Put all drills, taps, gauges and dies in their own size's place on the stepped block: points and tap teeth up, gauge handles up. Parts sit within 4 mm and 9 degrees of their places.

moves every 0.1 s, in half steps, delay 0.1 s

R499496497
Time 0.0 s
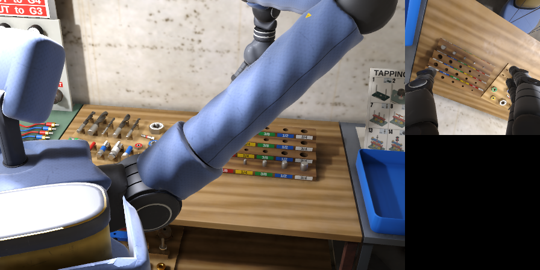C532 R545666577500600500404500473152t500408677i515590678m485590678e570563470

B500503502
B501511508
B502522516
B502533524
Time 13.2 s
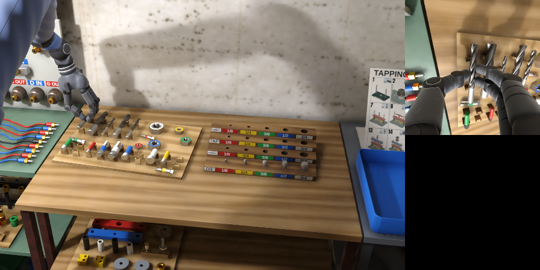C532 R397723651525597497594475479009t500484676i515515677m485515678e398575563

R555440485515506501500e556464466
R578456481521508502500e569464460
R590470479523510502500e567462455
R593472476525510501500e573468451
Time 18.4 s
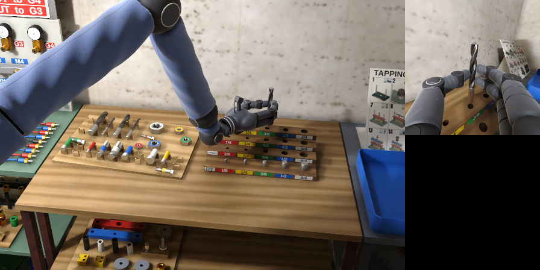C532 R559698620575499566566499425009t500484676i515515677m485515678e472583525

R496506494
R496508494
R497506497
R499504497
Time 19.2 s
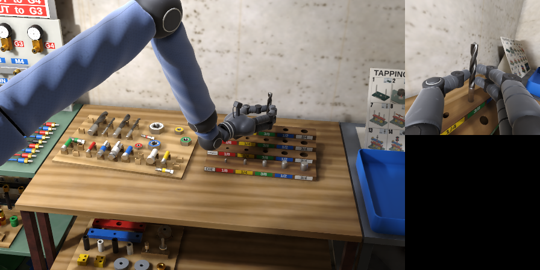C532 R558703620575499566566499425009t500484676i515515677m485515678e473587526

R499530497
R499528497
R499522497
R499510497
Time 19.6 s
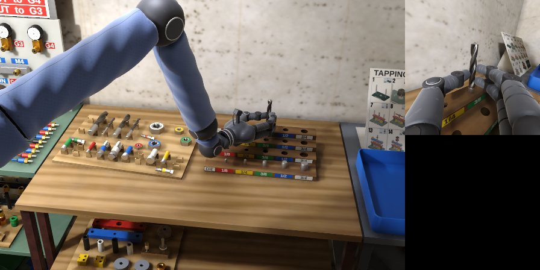C532 R558710620575499566566499425009t500484676i515515677m485515678e474592528

hold
hold
R500496496t500509497i500492497m500492497
Rt500501500i500499500m500499500
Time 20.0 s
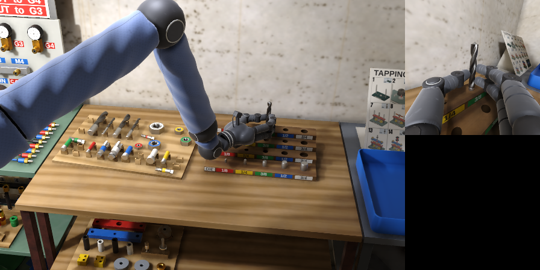C532 R558711620575499566566499425009t500484676i515515677m485515678e474594528

Rt500499500i500502500m500501500
Rt500498500i500503500m500503500
Rt500497499i500504499m500504499
Ri500503500m500503500
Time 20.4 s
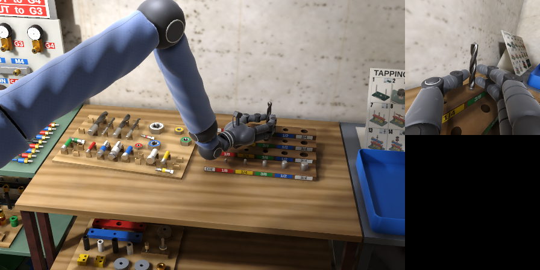C532 R558711620575499566566499425014t500481677i515518678m485518678e474594528

Rt500497500
R499496497m500502500
R492492493i500501500
R481484482t500499500m500501500
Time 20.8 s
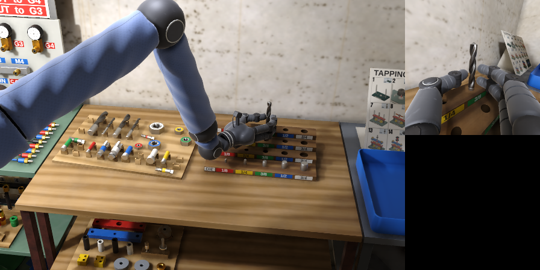C532 R558711620575499566566499425019t500478676i515520678m485520678e474594528

R475480475
R473480475t500499500
R480486479
hold
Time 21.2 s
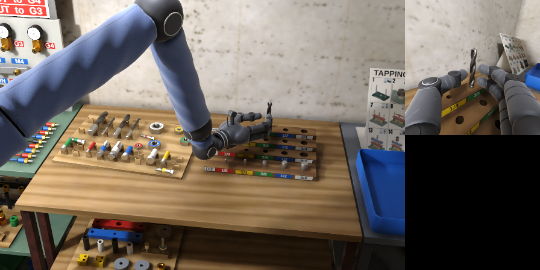C532 R553708615575499566566499425021t500477676i515521678m485521678e473589527

R499496497
hold
R499496497
R491488495t500496500i500505500m500504500
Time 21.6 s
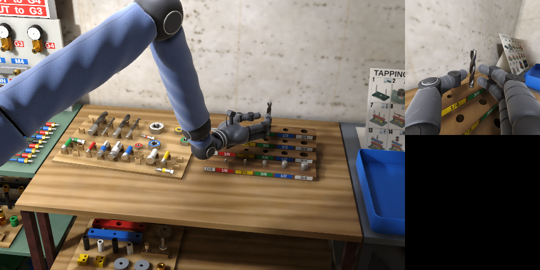C532 R553708615575499566566499425021t500477676i515521678m485521678e473588526

R481474493499500502500e499484491
R461464496493496506500m500504500e490462488
R434466500486492514500
R411474509481490521500
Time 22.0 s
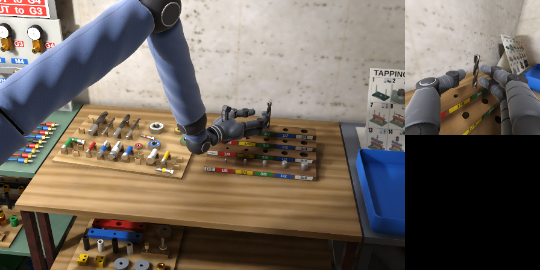C532 R547703614574503567568499426029t500473677i515525678m485525678e472582524

R402486516478488524500
R397494522475486525500
R397498522474486524500e477450481
R395498522471486525500e483456476
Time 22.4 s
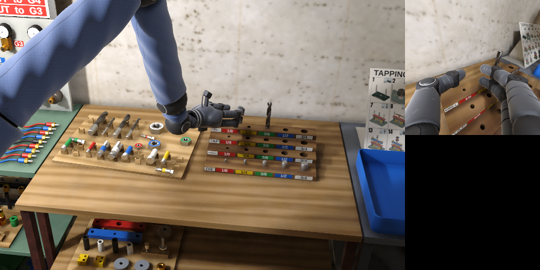C532 R525702619565527571574499432030t500473677i515526678m485526678e465566520

R395496522472486523500
R397494522472488523500
R394498524470488523500
R396498524471488521500
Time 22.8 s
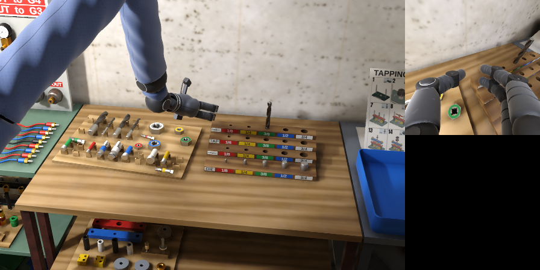C532 R502702624552551568580499439030t500473677i515526678m485526678e460556514

R399502523471488519500
R399502523469488518500
R396502524470488516500
R394502524469488514500
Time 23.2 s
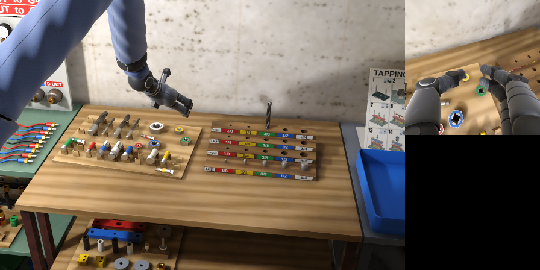C532 R480704630539571559585498447030t500473677i515526678m485526678e455551515

R396504524469490514500
R398506525469490514500
R399508523468488511500
R397508522469488509500
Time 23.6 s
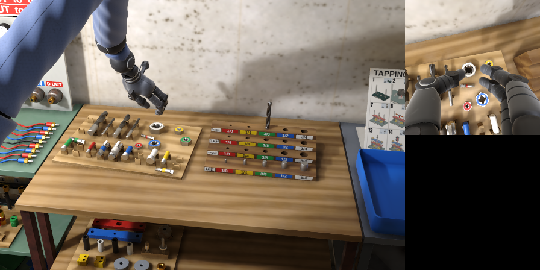C532 R457706635527586543589495455030t500473677i515526678m485526678e449552521

R396508524469490507500
R400510526470490506500e436528572
R403510525471490504500e440538571
R406510522473490504500e446544569
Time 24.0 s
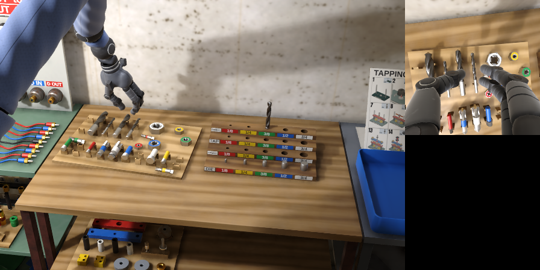C532 R435709641521595524592489463030t500473677i515526678m485526678e437555534

R409512520473488504500e452554569
R412512522473488503500e458566570
R417518520476490501500e461576568
R427524517478492500500e456576564
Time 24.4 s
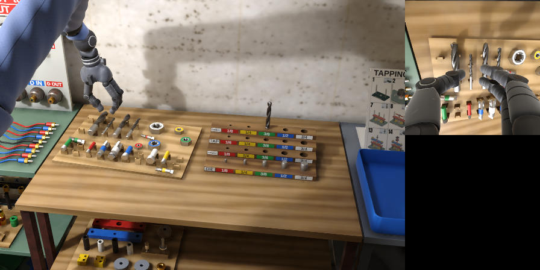C532 R415713646517598506595485474030t500473677i515526678m485526678e427564547

R451528509485494501500e462560550
R475526503
R490514498
R497502497500500500500
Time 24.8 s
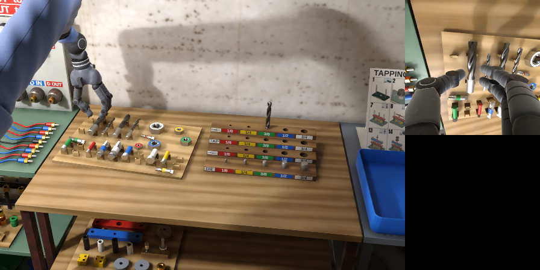C532 R406719648517598497596483478030t500473677i515526678m485526678e419575557

hold
hold
hold
hold
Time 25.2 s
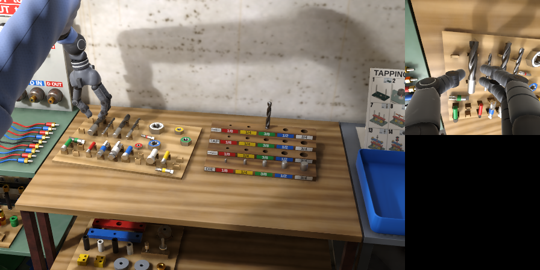C532 R406719648517598497596483478030t500473677i515526678m485526678e418575557

hold
hold
hold
R502508494
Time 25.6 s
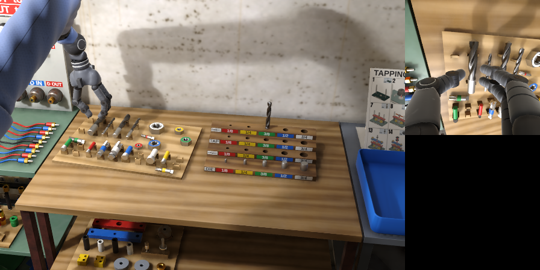C532 R406719648517598497596483478030t500473677i515526678m485526678e419575557

R507520494
R508528495
R506528496501498503500
R504524495
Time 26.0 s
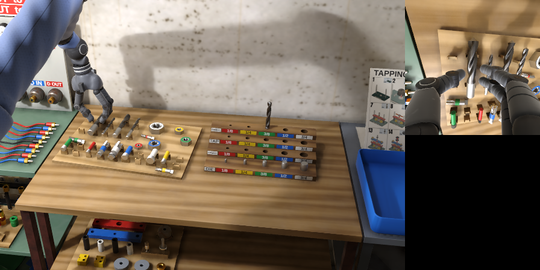C532 R407725648517598497596483479030t500473677i515526678m485526678e419578558

R504516495
hold
hold
hold
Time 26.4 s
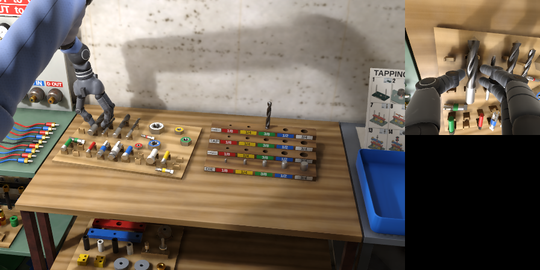C532 R408728647516599497596484479030t500473677i515526678m485526678e420580559

Rt500505500i500496500m500496500
hold
Rt500505500i500496500m500496500
Rt500499500i500496500m500496500
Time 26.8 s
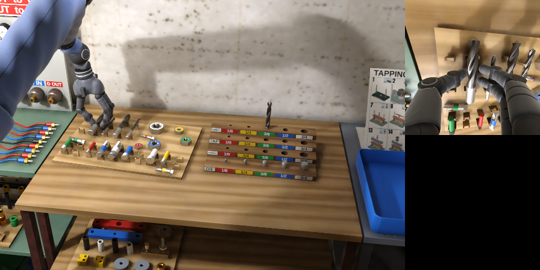C532 R408728647516599497596484479023t500477677i515523678m485523678e420580559

Rt500499500i500496500m500496500
Ri500496500m500496500
Rt500502500i500501500m500499500
Rt500509497i500496498m500495498
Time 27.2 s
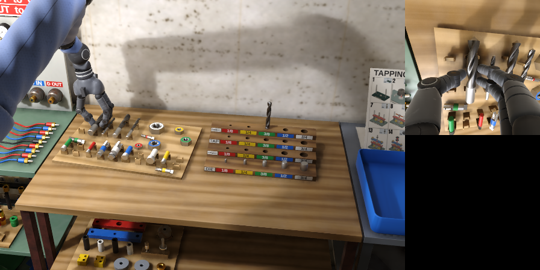C532 R408728647516599497596484479021t500476677i515519678m485519678e421580559

Rt500517494i500490496m500490496
Rt500521491i500485494m500485494
Rt500519492
R500496496t500519492i500485495m500485494
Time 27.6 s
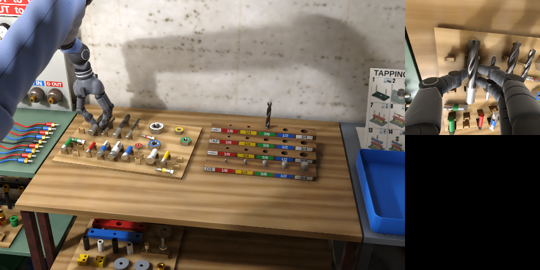C532 R408728647516599497596484479018t500479676i515519677m485519678e420580559

hold
hold
hold
R499478497
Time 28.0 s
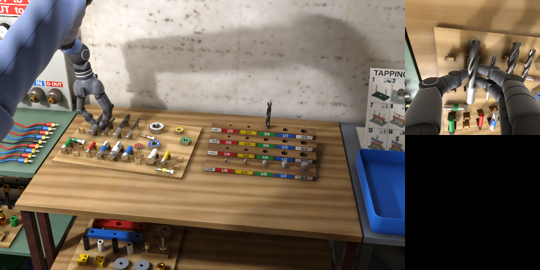C532 R408728647516599497596484479017t500479676i515519677m485519677e421580559

R501460496
R511438494504502500500
R526426489511502498500
R544438485518504498500e541462460
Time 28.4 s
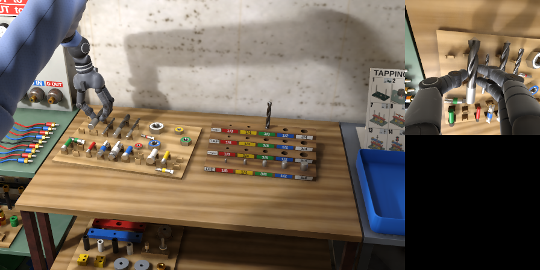C532 R409720647516599500596484478017t500479676i515519677m485519677e422576556

R559456480520504497500e536456456
R566468478523504496500e524450455
R573470477527504497500e517442451
R582470471531506497500e521444446
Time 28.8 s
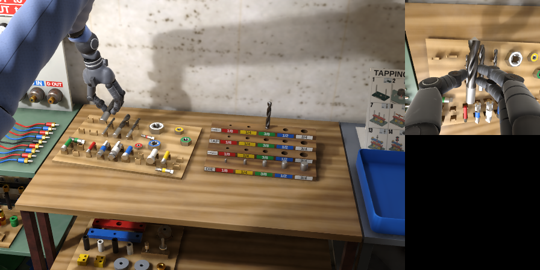C532 R422712644519597515595486473017t500479676i515519677m485519677e431564545

R587468469534506496500e545460440
R591468469534506496500e562476438
R593470469534504494500e564486439
R597468471537504493500e560488439
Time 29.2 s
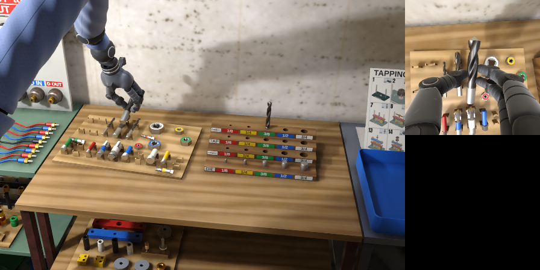C532 R442706638522590537594491466017t500479676i515519677m485519677e440553530

R598468469535506492500
R600468470535506492500
R600470470536504490500
R600472470534504490500
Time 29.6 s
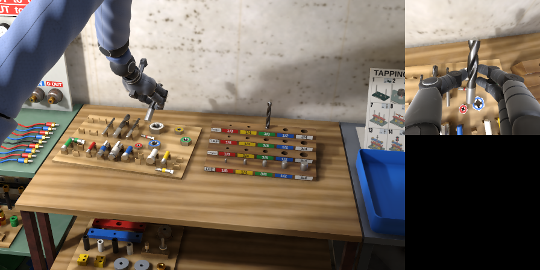C532 R464700633529576559592495461017t500479676i515519677m485519677e452548515

R601474470531506491500
R603476473530506490500
R603478473528504489500
R603480471528504489500
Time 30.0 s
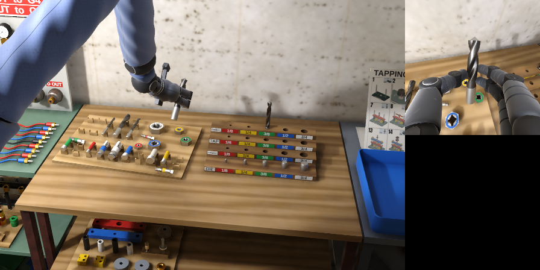C532 R486695628536558573590498457017t500479676i515519677m485519677e461549505

R605480472525506490500
R604480474523506490500
R604480476523506490500
R606484474523508490500
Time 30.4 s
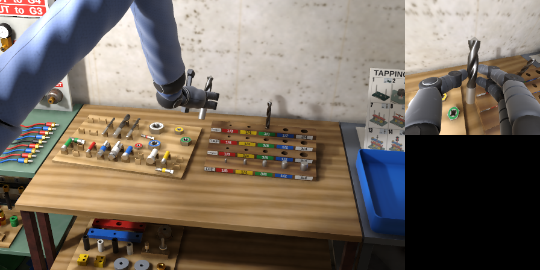C532 R509692622542541581589499454017t500479676i515519677m485519677e467552501

R604486474519508490500
R604488476517506489500
R606486476517508489500
R606490476517508489500
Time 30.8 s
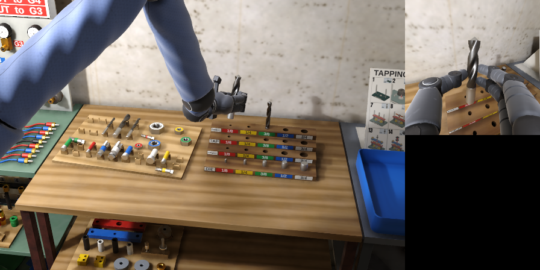C532 R532689618549527583586499449017t500479676i515519677m485519677e472558502

R606490476516508491500
R606492476514508491500
R605490478512508490500
R605490478512510492500e531562514
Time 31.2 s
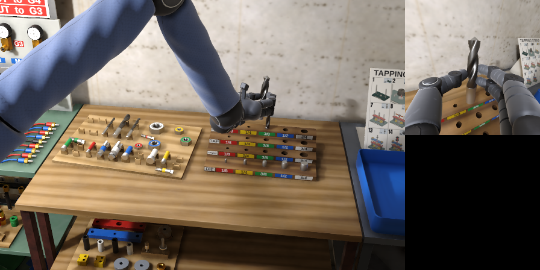C532 R555688613554515583584499445017t500479676i515519677m485519677e476567506

R605490478514510492500e534566511
R602494479512510492500e529570520
R593506487510508491500e519576533
R581518497509508493500
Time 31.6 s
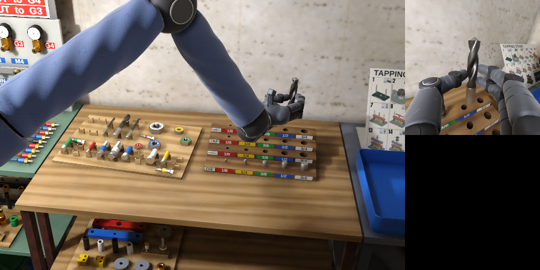C532 R578687609560505580580500440017t500479676i515519677m485519677e481577508

R558532510507506494500
R533540519
R515542521
R505534519
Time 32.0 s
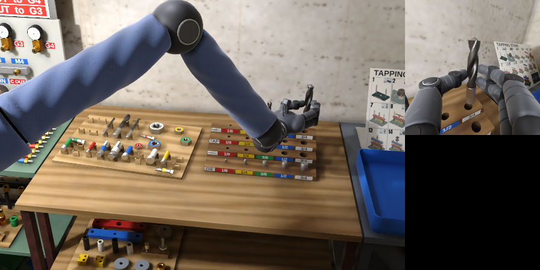C532 R590695612562500579579499438017t500479676i515519677m485519677e484591514

R499522513502502501500
R498506506
hold
hold
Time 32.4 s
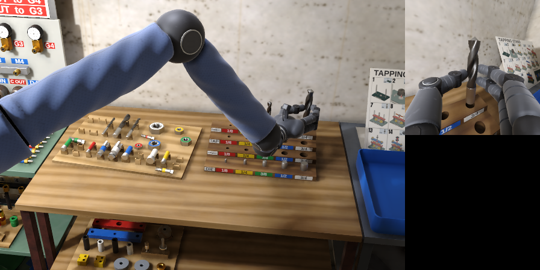C532 R591699614562499578578500438017t500479676i515519677m485519677e485597516

hold
hold
hold
R496496499
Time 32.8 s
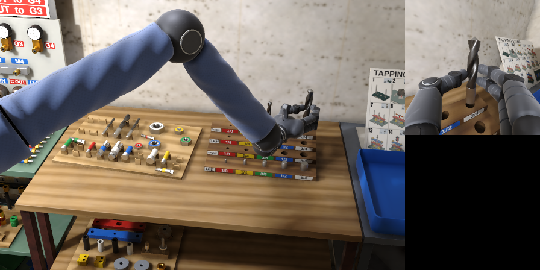C532 R591699614562499578578500438017t500479676i515519677m485519677e485597516

R496496499
hold
hold
hold
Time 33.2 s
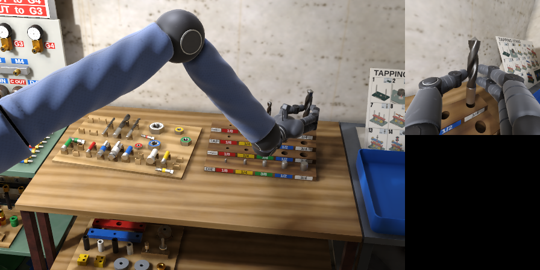C532 R590699615562499578578500438017t500479676i515519677m485519677e485597516

hold
hold
hold
hold
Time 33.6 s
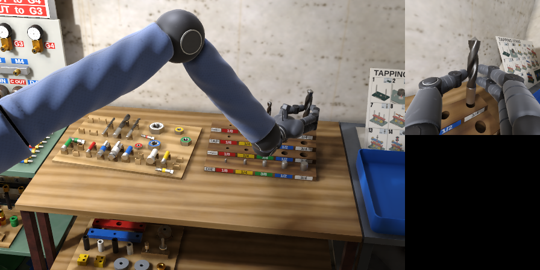C532 R590699614562499578578500438017t500479676i515519677m485519677e485597516

hold
hold
hold
hold
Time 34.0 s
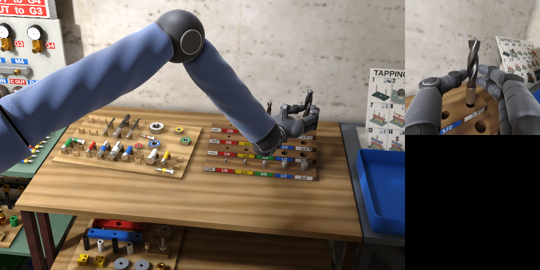C532 R590699614562499578578500438017t500479676i515519677m485519677e485597516

hold
R499496497501500498500
R499500497501500496500
R499504497501500496500
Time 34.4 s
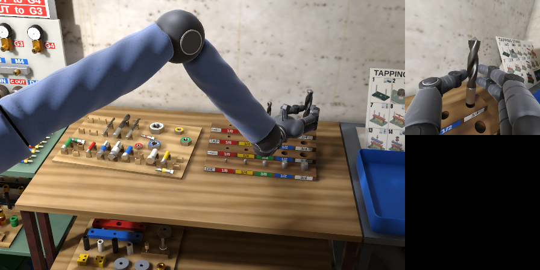C532 R590700614562499578578499438017t500479676i515519677m485519677e485598516

R499504497501500496500
R499502497
R498502499
R498502499
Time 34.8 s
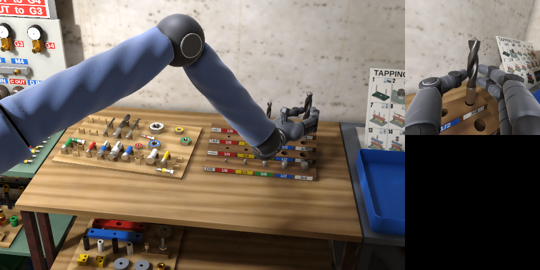C532 R590702614562497578578498438017t500479676i515519677m485519677e485600517

R499504497
R499506497
R499506497
hold
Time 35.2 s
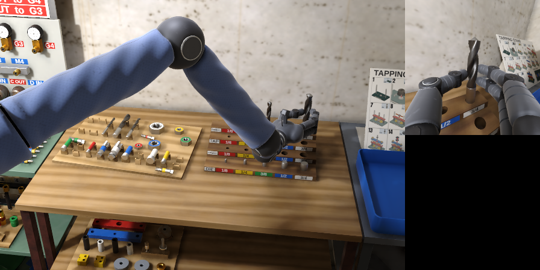C532 R591704615562497578578498438017t500479676i515519677m485519677e485602518

hold
hold
Ri500484494
R498496499
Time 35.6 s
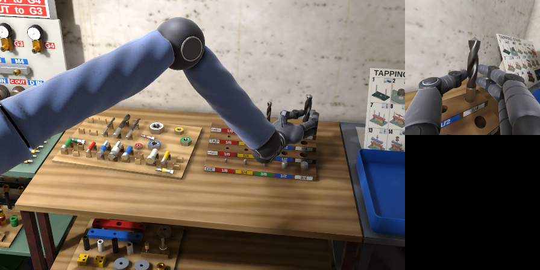C532 R591704614562497578578498438017t500479676i515519677m485519677e485603518

R498506499
R497518497
R497524497
R499522497
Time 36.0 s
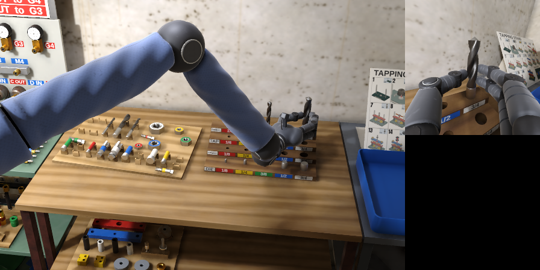C532 R590707614562497578578498438017t500479676i515519677m485519677e485605519

R499520497
R499512497
R499504497
hold
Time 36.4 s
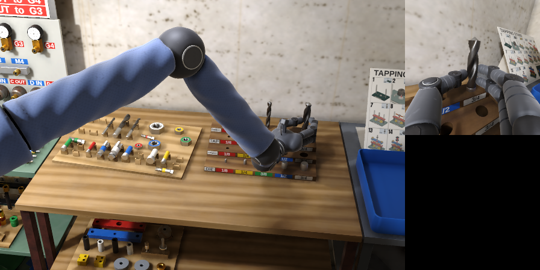C532 R591712615562497578578498438017t500479676i515519677m485518677e485609520

hold
R496498499t500514495i500488496m500489497
Rt500505499i500496499m500496499
R499496497t500499500i500501500m500501500
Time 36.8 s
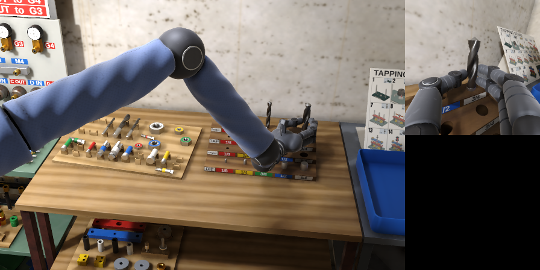C532 R590712615562497578578498438018t500478676i515519677m485519678e485609521

Rt500498500i500502500m500502500
Rt500497500i500503500m500503500
Rt500497500i500504500m500504500
Ri500503500
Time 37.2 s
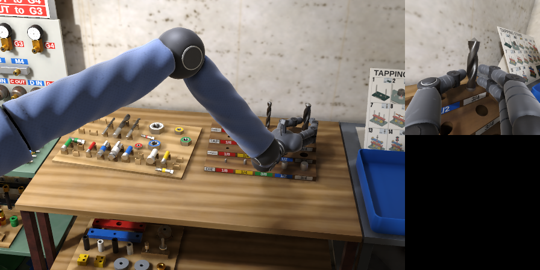C532 R591712614562497578578498438024t500475677i515521678m485521678e485609521

Ri500503500m500503500
hold
Ri500502500m500502500
R495494496
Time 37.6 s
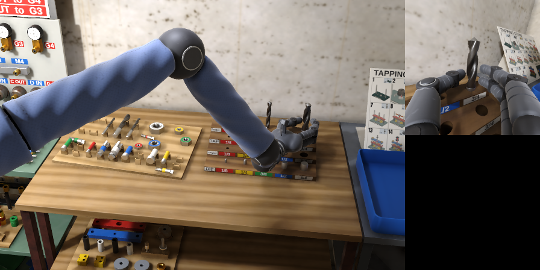C532 R591712614562497578578498438029t500473677i515525678m485525678e486610521

R488488487e506506496
R480482475
R477478470
R480480473
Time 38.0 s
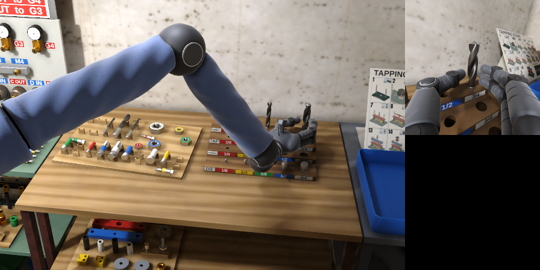C532 R588710611562497578578498438030t500473677i515526678m485526678e486607519

R487488484
hold
hold
hold
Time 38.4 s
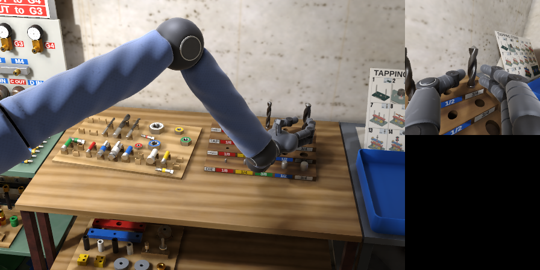C532 R586709609562497578578498438030t500473677i515526678m485526678e485603519

hold
R491482484t500506500i500496500m500496500
R481470471499500502500
R454462474491498507500i500496500m500496500
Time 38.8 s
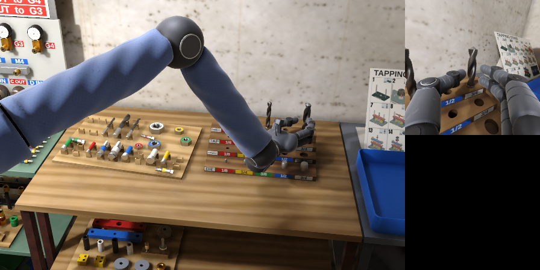C532 R585707607562497578578498438025t500476677i515524678m485524678e485602519

R426464486482494512500t500502499i500499500m500499500
R407470503476490517500t500506498i500496499m500496499e482410468
R397484518472490522500t500501500i500499500m500499500
R396490526470490523500t500503499i500497499m500497499
